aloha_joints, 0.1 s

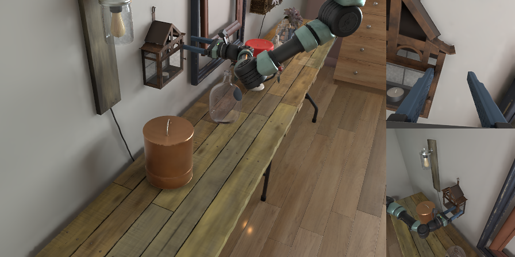R joints -5 56 109 101 41 -72 69, 456 -428 405, 84 -54 0, -53 -82 21, 58. Torso joints 788. Camera 599 1056 1004, -9 -82 -57, -100 10 2
[-0.091, 0.971, 1.903, 1.761, 0.713, -1.256, 1.198, 0.72, 0.788]

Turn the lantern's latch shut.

[-0.084, 0.969, 1.899, 1.760, 0.712, -1.258, 1.200, 0.72, 0.788]
